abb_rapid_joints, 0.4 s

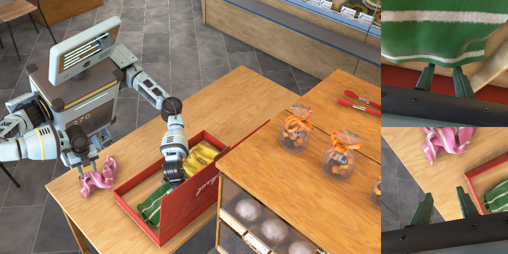R joints 144 46 -113 130 -73 77 -87, 369 -183 222, 0 0 -100, 26 97 0, 44. L joints 99 9 -92 54 63 -63 52, 691 82 30, 40 0 -92, 0 100 0, 34. Torso joints 435. Base. Camera 1414 -526 1433, -54 48 -69, 68 74 -2
T_ROB_R: MoveAbsJ [144.2,45.7,-112.6,129.6,-73.0,77.4,-87.1], vmax, fine, tool0;
T_ROB_R: g_MoveTo 44.2;
T_ROB_L: MoveAbsJ [99.3,9.4,-92.2,54.1,62.5,-62.7,52.3], vmax, fine, tool0;
T_ROB_L: g_MoveTo 33.9;
Set_torso [435.3];
Set_base [0.0,0.0,0.0];

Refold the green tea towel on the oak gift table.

T_ROB_R: MoveAbsJ [144.2,45.7,-112.6,129.5,-73.0,77.4,-87.2], vmax, fine, tool0;
T_ROB_L: MoveAbsJ [99.0,9.0,-92.1,53.3,62.4,-62.3,52.0], vmax, fine, tool0;
